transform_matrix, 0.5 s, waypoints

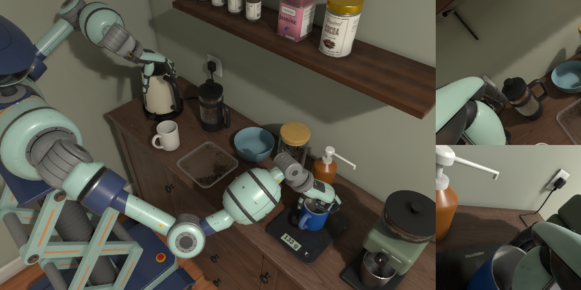R 560 -651 93, 1 0 -100, 66 -75 1, 72, tips 15 0 125, 24 86 125, 6 87 126, -10 41 57. L 449 -67 315, 0 0 -100, -100 0 0, 96, tips 15 12 123, 21 -106 124, 4 -106 125, -13 -107 122. Camera -34 -908 950, 46 54 -70, 73 -68 -4
right matrix: 0.751 0.660 0.011 0.560 0.660 -0.751 0.001 -0.651 0.009 0.006 -1.000 0.093; gripper: 0.072; thumb: 0.015 0.000 0.125; index: 0.024 0.086 0.125; middle: 0.006 0.087 0.126; ring: -0.010 0.041 0.057
left matrix: 0.001 -1.000 -0.001 0.449 -1.000 -0.001 0.001 -0.067 -0.001 0.001 -1.000 0.315; gripper: 0.096; thumb: 0.015 0.012 0.123; index: 0.021 -0.106 0.124; middle: 0.004 -0.106 0.125; ring: -0.013 -0.107 0.122

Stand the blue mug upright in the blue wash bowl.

right matrix: 0.751 0.660 0.014 0.560 0.660 -0.751 0.001 -0.651 0.011 0.009 -1.000 0.132; gripper: 0.057; thumb: 0.016 0.027 0.126; index: 0.022 0.068 0.123; middle: 0.006 0.069 0.121; ring: -0.010 0.042 0.056
left matrix: 0.002 -1.000 0.002 0.449 -1.000 -0.002 0.001 -0.066 -0.001 -0.002 -1.000 0.314
